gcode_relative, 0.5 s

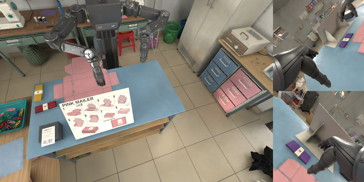R 602 -137 1001, 7 1 -100, 99 13 7, 73, tips 13 -3 105, 18 82 105, 3 84 105, -10 83 102, -24 83 88. L 501 199 1052, 19 -7 -98, -92 33 -20, 81, tips 13 10 103, 18 -89 104, 3 -90 105, -11 -90 102, -24 -88 86. Base. Camera 1219 -106 1777, -50 20 -84, 29 95 6

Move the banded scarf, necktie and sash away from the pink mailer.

T1 G91 G1 X53.0 Y33.7 Z-81.0 A-0.6 B3.5 C-4.9 S60.3
T1 M100 (thumb) 0.1 5.8 0.2
T1 M100 (index) 0.0 -3.6 -0.1
T1 M100 (middle) 0.0 -4.7 0.0
T1 M100 (ring) 0.0 -1.1 -0.1
T2 G91 G1 X-0.5 Y0.4 Z-0.4
